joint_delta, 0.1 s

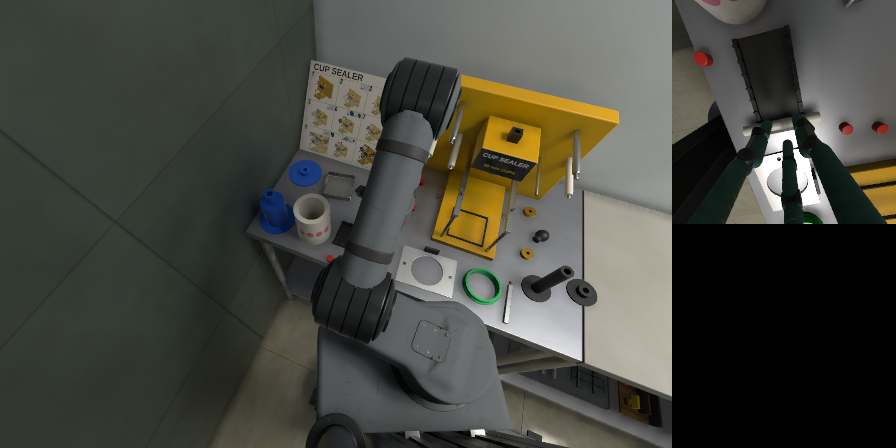R joints -62 85 45 125 -3 11 58, 411 23 61, 0 0 -100, 99 12 0, 36. Torso joints 824. Base. Head -1 60. Camera 7 168 841, 50 -1 -87, -2 -100 0

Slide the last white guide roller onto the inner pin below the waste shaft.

R497502507500504491501500 B500500500
